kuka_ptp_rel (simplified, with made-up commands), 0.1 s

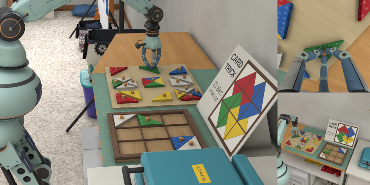R joints -13 53 68 -2 53 -77, 608 145 34, 0 0 -100, -1 100 0, 9, tips 0 -11 146, 12 7 147, -11 6 147. Torso joints 307. Base. Camera 242 -1875 842, 14 90 -42, 99 -14 2

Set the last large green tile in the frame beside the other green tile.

PTP_REL {A1 0.01, A2 -0.05, A3 0.01, A4 0.01, A5 0.04, A6 -0.01}
GRIP(0.0)
SET_index({index_x -1.3, index_y -0.2, index_z -0.7})
